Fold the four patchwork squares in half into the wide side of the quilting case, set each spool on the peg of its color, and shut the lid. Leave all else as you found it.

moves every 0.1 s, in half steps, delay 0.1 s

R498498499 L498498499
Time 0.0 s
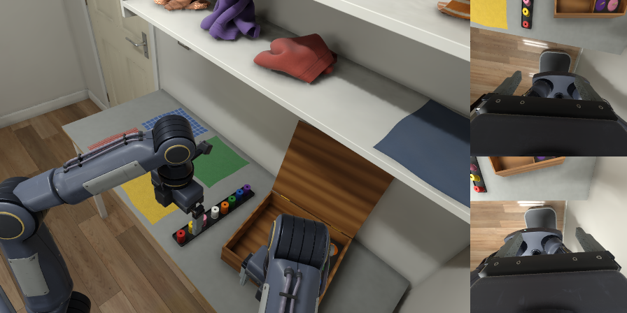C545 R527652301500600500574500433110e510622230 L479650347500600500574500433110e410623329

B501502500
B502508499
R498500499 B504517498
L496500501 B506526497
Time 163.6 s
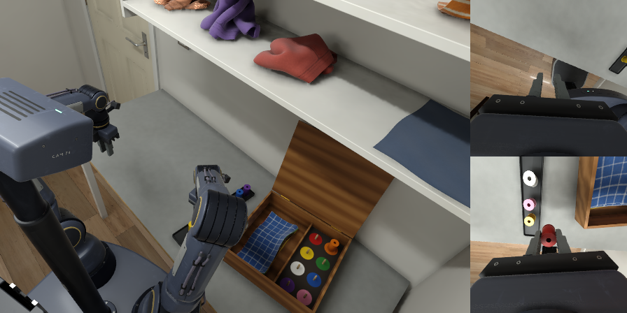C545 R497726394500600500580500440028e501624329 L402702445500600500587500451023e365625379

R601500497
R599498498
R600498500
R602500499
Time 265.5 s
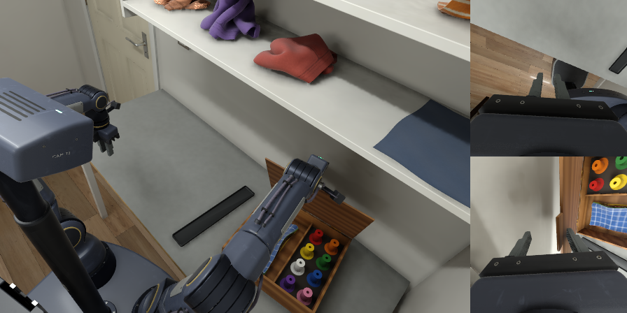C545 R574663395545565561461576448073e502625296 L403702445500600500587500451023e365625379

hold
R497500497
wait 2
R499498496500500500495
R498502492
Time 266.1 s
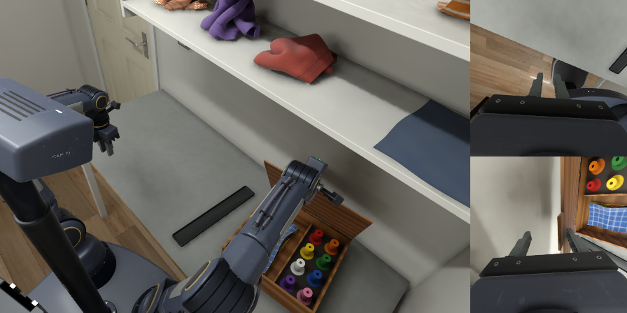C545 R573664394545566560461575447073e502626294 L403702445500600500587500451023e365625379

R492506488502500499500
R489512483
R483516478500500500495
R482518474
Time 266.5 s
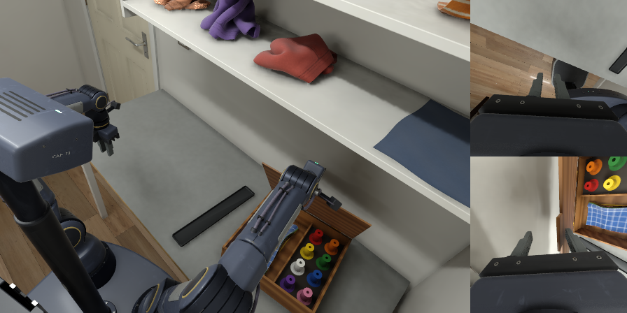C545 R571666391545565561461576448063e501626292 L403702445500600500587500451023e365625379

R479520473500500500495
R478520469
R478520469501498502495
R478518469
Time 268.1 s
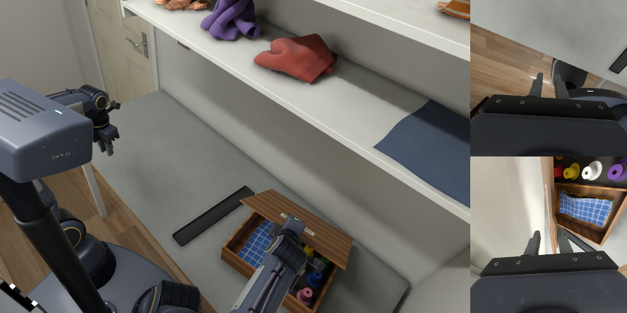C545 R553688366524564573461575447033e495643260 L402702445500600500587500451023e365625379

R481538470507488510500
R481540470507488510500e513554461
R480540475507486508500e516554462
R482540476507486508500e515554466
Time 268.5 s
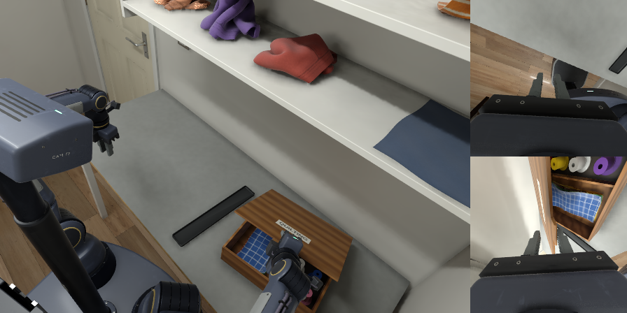C545 R549696360513561578460575448033e497653251 L402702445500600500587500451023e365625379

R485544477505488509500e513548473
R486546481505488509500
R487546483505488509500
R489546484504490507500
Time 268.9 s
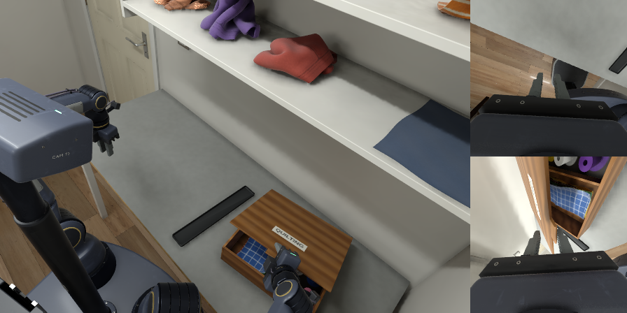C545 R546706356501558581460575447033e500664245 L402702445500600500587500451023e365624379

R490548486504492507500
R490548488504492505500
R492550488504494505500
R493548490501496504500e509538489
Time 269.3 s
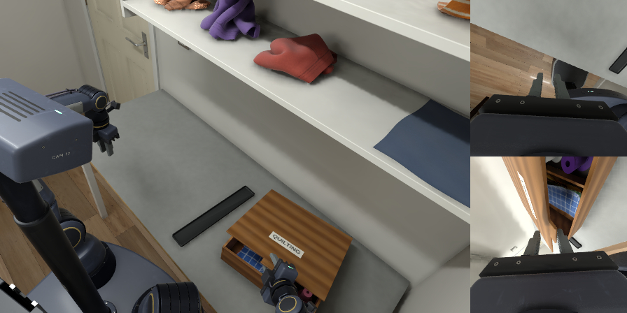C545 R544716353493555583460575447033e503673241 L403702445500600500587500451023e365624379

R495544491501496502500e507534490
R496542493
R498536494
R499534496
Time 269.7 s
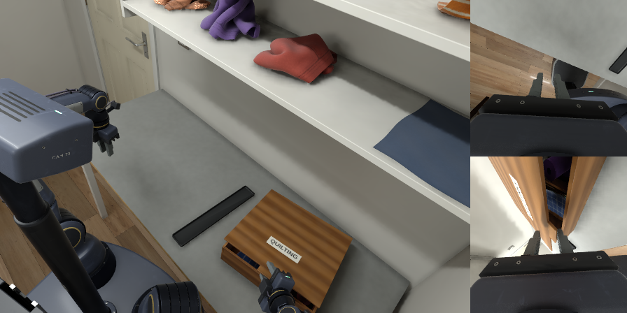C545 R543726351490554583460575447033e505680239 L403702445500600500587500451023e365625379

R499528496
R498524499
R498518499
R498514499
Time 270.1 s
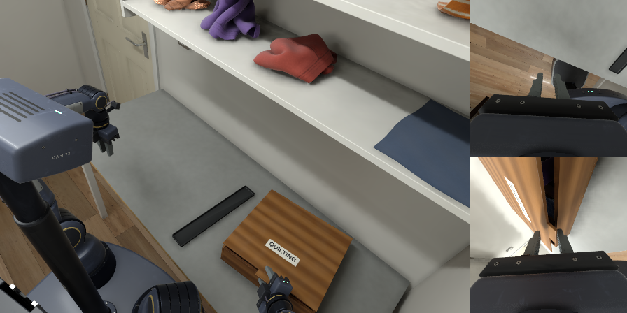C545 R543731351491555583460574447034e505683239 L403702445500600500587500451023e365625379

R499510498
R500506500
hold
hold
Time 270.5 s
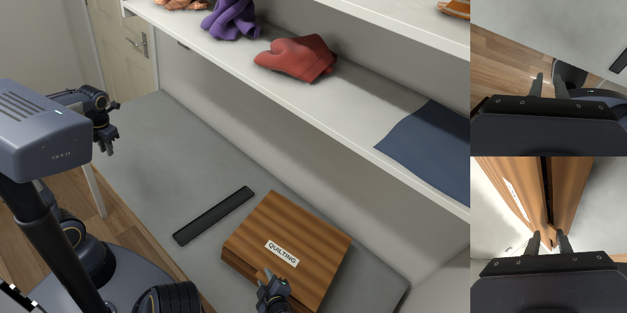C545 R543734350491555583460574447034e506684239 L403702445500600500587500451023e365625379

hold
R500500500
R500502500
R500504500
R500506500
R500506500
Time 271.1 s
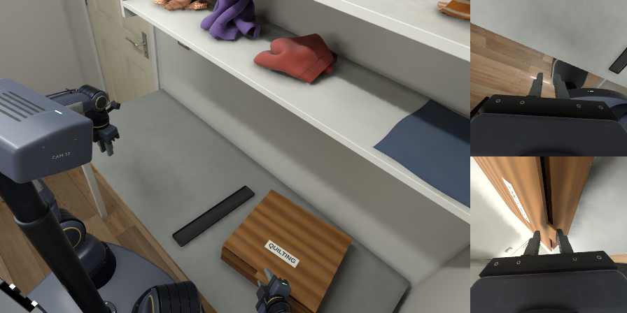C545 R543734350491555583460574447034e506684239 L403702445500600500587500451023e365625379

R500506500
R498506501
R498506501
R498506501
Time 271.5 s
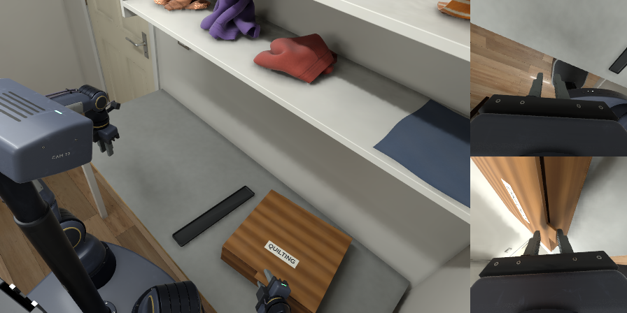C545 R543736350491555583460574447034e506685238 L403702445500600500587500451023e365625379

R498506501
R500506500
R500506500
R500506500
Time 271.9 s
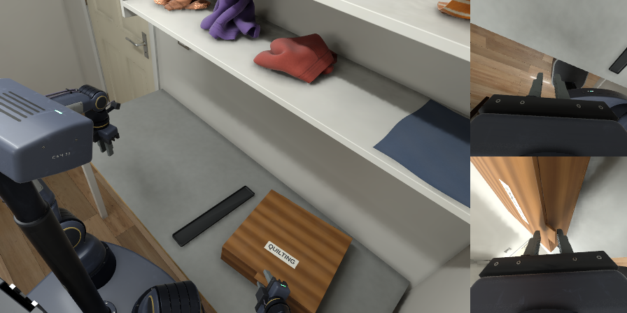C545 R543737350491555583460574447033e507686238 L403702445500600500587500451023e365625379

R498506501
R498506501
R498506501
R500508500
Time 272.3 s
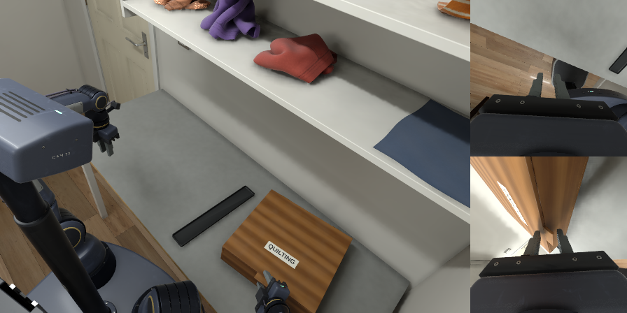C545 R543739350491555583460575447034e507686238 L403702445500600500587500451023e365625379

R500500500500500500497
hold
hold
hold
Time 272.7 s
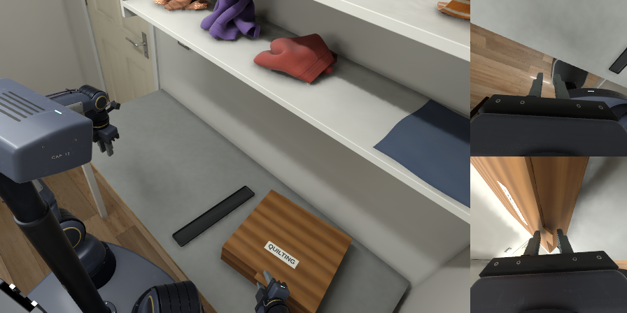C545 R543739350491554584460575447033e507687238 L402702445500600500587500451023e365625379

hold
hold
R497500497499500502540 L500500500500500500540
R498498492499500502540 L500500500500500500540
R500492485498500501540 L500500500500500500540
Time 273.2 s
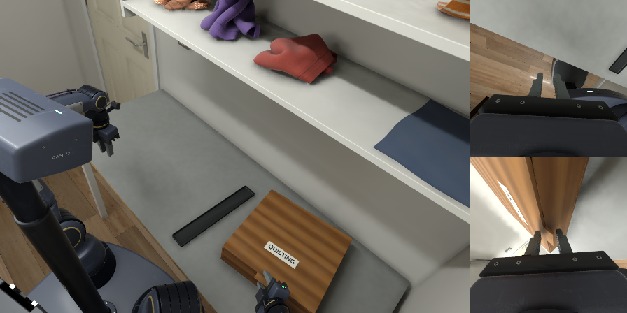C545 R543738350490554584460575447031e507687238 L403702445500600500587500451023e365625379

R503486480498500501540 L498498499500500500540
R503482474498500501540 L498498499500500500540
R502480470500500500540 L498500501500500500540
R501476468500500500539 L500500500500500500540
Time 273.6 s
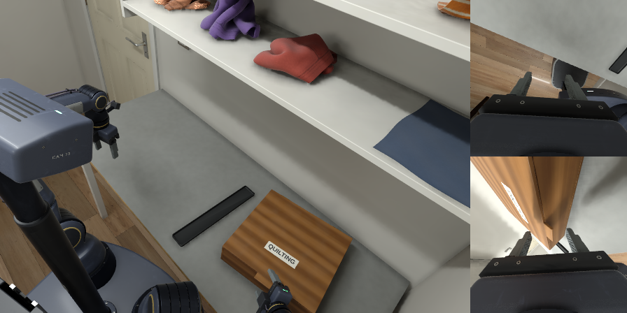C545 R544736346490555583459574446071e503686237 L403702445500600500587500451076e365625379

R502472470 L498500501500500500527
R503466474
R502460479
R502448485 L500500500
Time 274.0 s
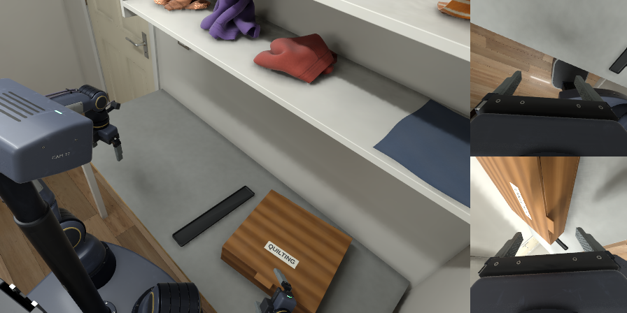C545 R544729340490555583459574446110e497684236 L402702445500600500587500451110e365625379

R499438490e482482501
R498432494
R499430498
R500428500
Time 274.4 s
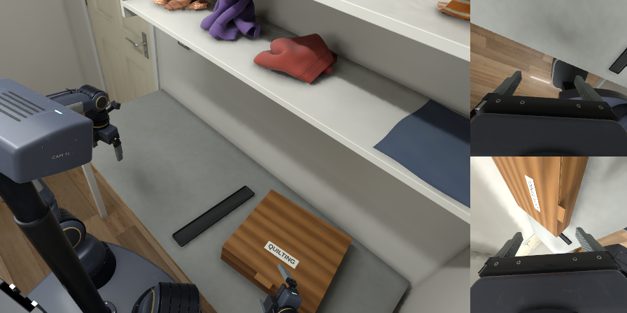C545 R544717338490555583459574446110e493679236 L403702445500600500587500451110e365624379

R500428500
R498436501
R499448502e499490504
R498464501e501498502
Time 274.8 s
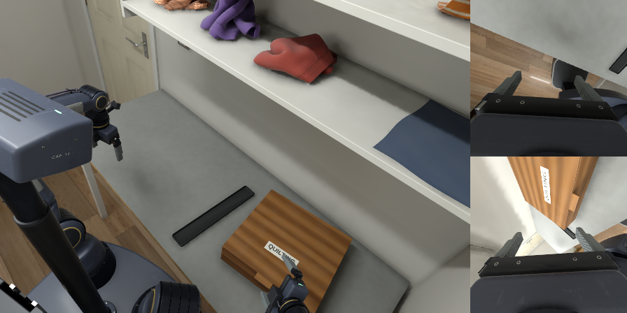C545 R544703338490555583459574446110e490673238 L403702445500600500587500451110e365624379

R500476500e500498500
Re500498500
hold
hold
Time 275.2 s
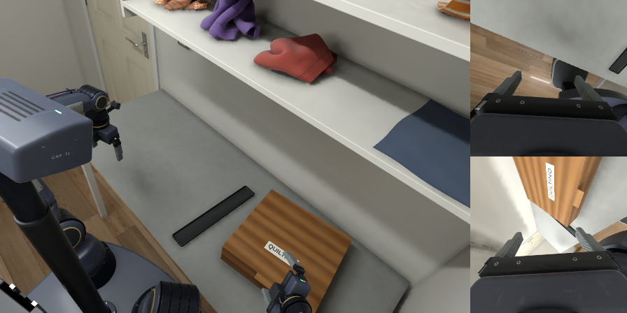C545 R544699338490555583459574446110e491672239 L403702445500600500587500451110e365624379

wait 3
L499500502
hold
hold
L498500501
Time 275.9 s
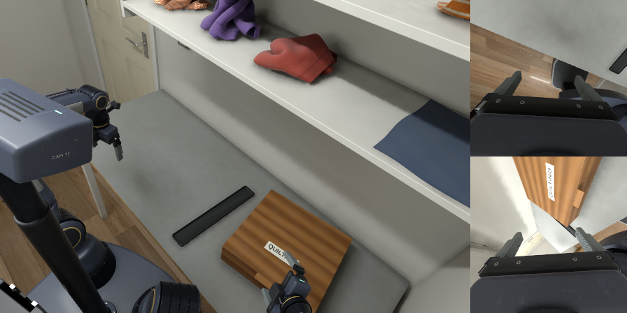C545 R544699338490555583459574446110e491672239 L402702445500600500587500451110e365624380

hold
hold
hold
hold
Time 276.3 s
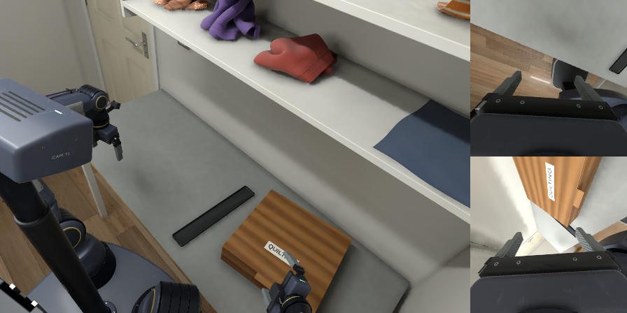C545 R544699338490555583459574446110e491672239 L402702446500600500587500451110e365624380

hold
hold
hold
hold
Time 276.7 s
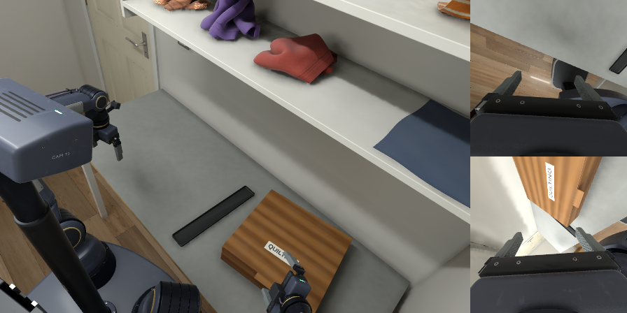C545 R544699338490555583459574446110e491672239 L402702446500600500587500451110e365624380

done
